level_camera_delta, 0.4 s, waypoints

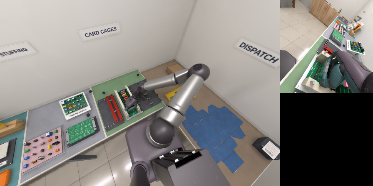R -72 748 331, 2 100 -3, -88 0 -48, 22, tips 17 21 107, 17 71 108, 6 45 63, -10 42 56, -22 42 51. Base. Camera 823, 0 84 55, 100 0 0

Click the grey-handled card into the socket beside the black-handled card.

R500507500500499500484t501508498i501493498m500499501r500499501l501500501 B500500500
